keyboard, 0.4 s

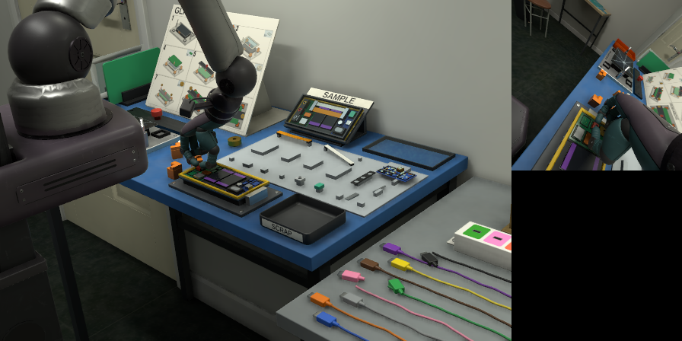R -161 592 1304, -1 100 -4, -71 2 70, 1, tips 18 34 106, 19 56 108, 6 44 65, -9 41 57, -21 40 52. Base. Camera 617, -3 42 91, 100 8 0

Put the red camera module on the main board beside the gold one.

> r1 s1 x1 middle 0 1 -2 ring -1 2 -1 little 0 1 -1
